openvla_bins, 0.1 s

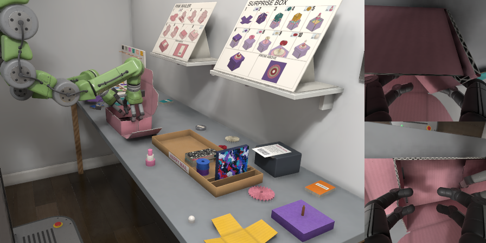R -232 -22 1481, -11 83 55, -48 -53 70, 42, tips 19 -29 131, 18 29 130, -18 29 130, -18 -29 131. L -295 -53 1632, 57 60 56, -50 -29 82, 47, tips 19 31 131, 18 -32 131, -18 -31 130, -18 31 131. Base. Camera 533, 1 -94 -33

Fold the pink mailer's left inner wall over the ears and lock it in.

128 128 128 128 128 128 93 128 128 128 128 128 128 128 128 128 128 128 128 127 128 130 129 129 125 75 128 124 128 128 128 128 128 132 128 128 129 128 128 128 128
